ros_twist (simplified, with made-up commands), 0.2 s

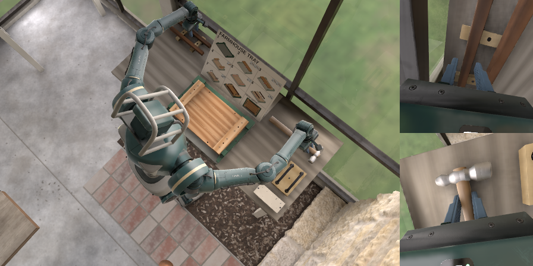R 624 -406 17, 9 -37 -93, -98 -20 -2, 24. L 564 484 42, 0 0 -100, -98 -18 0, 36. Base. Camera 24 -462 1744, 12 26 -96, 80 -60 -6

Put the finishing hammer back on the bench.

right_twist: {linear: {x: 0.003, y: -0.002, z: -0.003}, angular: {x: 0.00, y: 0.00, z: 0.00}}
right_gripper: {position: 0.000}
left_twist: {linear: {x: -0.002, y: 0.004, z: -0.007}, angular: {x: 0.00, y: 0.00, z: 0.00}}
left_gripper: {position: 0.036}
cmd_vel: {linear: {x: 0.000, y: 0.000}, angular: {z: 0.00}}
